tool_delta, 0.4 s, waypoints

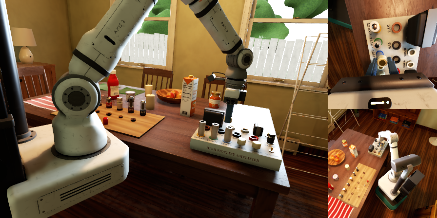R 263 258 691, 0 100 0, 41 0 91, 29. Base. Camera 400, 2 32 95, 100 -6 0

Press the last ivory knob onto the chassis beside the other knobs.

R356490516500499500471 B500500500
